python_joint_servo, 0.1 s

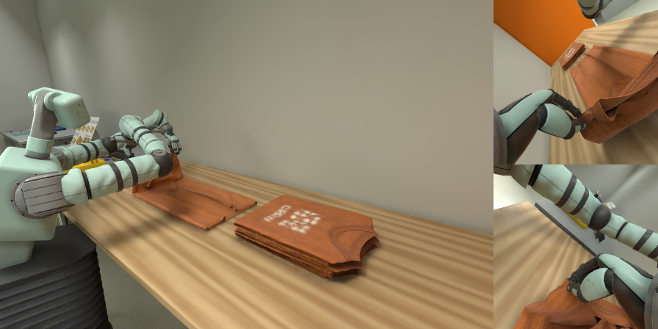R joints 111 22 -52 96 114 -92 38, 430 159 141, 0 -3 -100, 5 100 -3, 0, tips 14 39 102, 18 48 105, 5 47 105. L joints 93 60 -37 72 137 -103 -6, 650 204 142, 1 -5 -100, -29 95 -5, 0, tips 15 -34 103, 18 -46 105, 2 -42 103. Torso joints 92. Base. Camera 178 -1057 437, 57 78 -27, 80 -60 -4
right.servo_j([1.933, 0.393, -0.905, 1.675, 1.992, -1.603, 0.656])
right.gripper.move(0.000)
right.move_thumb(0.014, 0.039, 0.102)
right.move_index(0.018, 0.048, 0.105)
right.move_middle(0.005, 0.047, 0.105)
left.servo_j([1.619, 1.051, -0.653, 1.259, 2.396, -1.802, -0.112])
left.gripper.move(0.000)
left.move_thumb(0.015, -0.034, 0.103)
left.move_index(0.018, -0.046, 0.105)
left.move_middle(0.002, -0.042, 0.103)
torso.move(0.092)
base.move(0.000, 0.000, 0.000)

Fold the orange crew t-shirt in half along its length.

right.servo_j([1.926, 0.448, -0.891, 1.713, 2.033, -1.618, 0.652])
right.move_thumb(0.019, 0.070, 0.080)
right.move_index(0.016, 0.023, 0.090)
right.move_middle(0.004, 0.035, 0.098)
left.servo_j([1.652, 1.016, -0.667, 1.247, 2.375, -1.794, -0.087])
left.move_thumb(0.019, -0.072, 0.078)
left.move_index(0.015, -0.019, 0.089)
left.move_middle(0.004, -0.033, 0.098)
